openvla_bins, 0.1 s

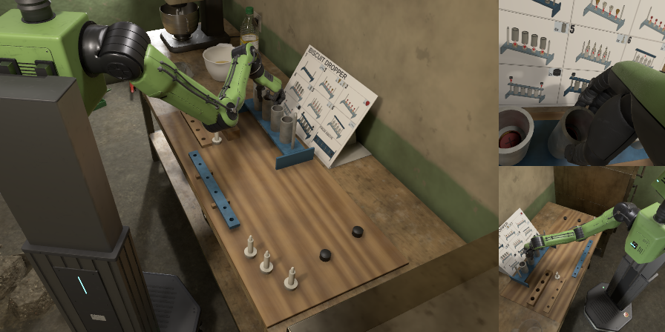R 72 -247 1508, -8 62 78, 99 14 0, 40, tips 14 19 124, 24 74 125, 6 74 125, -10 41 58. Base. Camera 969, 0 -75 -66

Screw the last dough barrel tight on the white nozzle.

128 128 128 129 133 136 113 128 127 128 128 129 128 128 130 128 128 128 128 128 128 128
